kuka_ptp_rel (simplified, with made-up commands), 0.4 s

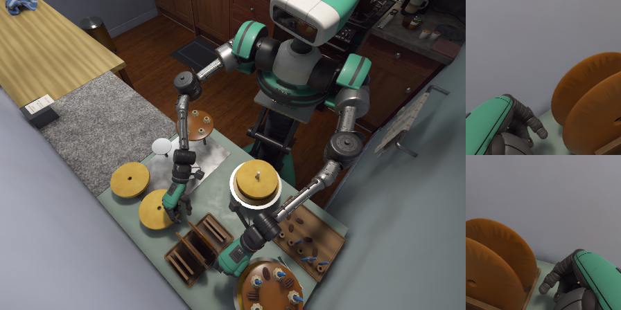R joints 75 33 -74 73 44 -41 74, 710 -97 99, 25 46 -85, 96 -24 16, 17, tips 15 24 124, 15 69 125, 6 44 74, -10 40 66, -21 39 60. L joints 93 16 -96 39 92 -38 12, 757 101 122, 12 -15 -98, -96 24 -15, 17, tips 15 -25 124, 15 -69 125, 7 -43 75, -10 -40 66, -22 -39 60. Torso joints 277. Base. Camera 790 142 887, -44 -24 -87, -50 87 1

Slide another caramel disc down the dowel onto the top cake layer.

R: PTP_REL {A1 -0.18, A2 -4.22, A3 -0.51, A4 -3.53, A5 -2.27, A6 0.33, A7 1.65}
R: GRIP(8.7)
R: SET_thumb({thumb_x 0.4, thumb_y 4.9, thumb_z 0.3})
R: SET_index({index_x 0.4, index_y -6.7, index_z 0.1})
L: PTP_REL {A1 -0.77, A2 -1.32, A3 -1.39, A4 1.71, A5 -2.90, A6 1.52, A7 4.60}
L: GRIP(7.5)
L: SET_thumb({thumb_x -0.1, thumb_y -6.8, thumb_z 0.0})
L: SET_index({index_x 0.3, index_y 6.7, index_z 0.1})
